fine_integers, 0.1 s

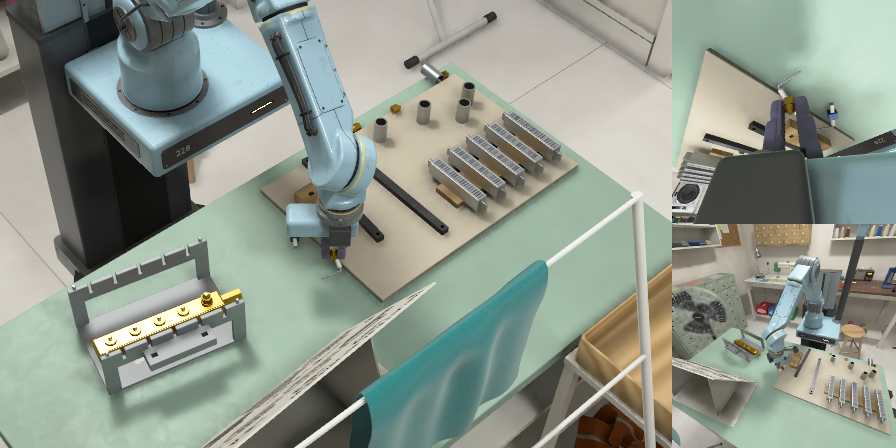R 611 -57 58, 0 0 -100, -64 -77 0, 12. Camera 1408 -803 1369, -48 45 -75, 66 75 3
61083,-5658,5768,29561,-10630,-33,1183

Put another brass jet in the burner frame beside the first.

59714,-9730,6268,31120,-4251,-32,0
